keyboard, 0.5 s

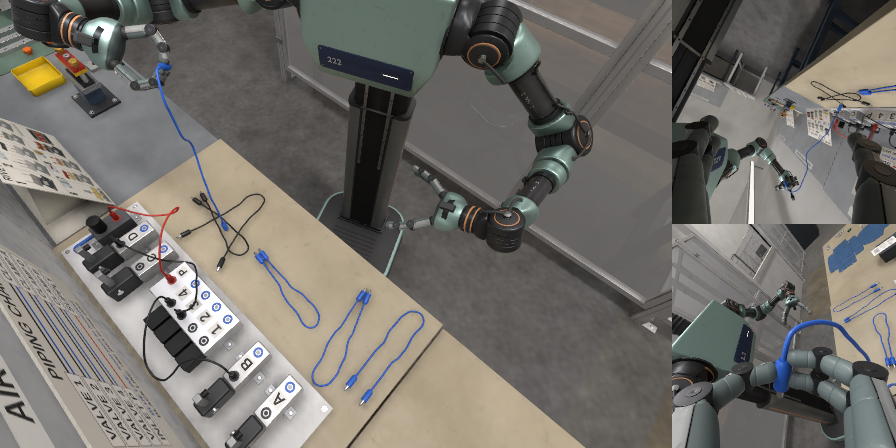R -315 462 617, 93 32 -19, -37 68 -63, 6, tips 0 -14 128, 12 11 131, -12 9 132. L 182 718 499, -75 35 57, -45 36 -82, 126, tips 0 75 145, 12 -74 147, -12 -74 147. Base. Camera 1780, 2 86 51, 100 -2 0

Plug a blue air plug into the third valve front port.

R> f26 x6
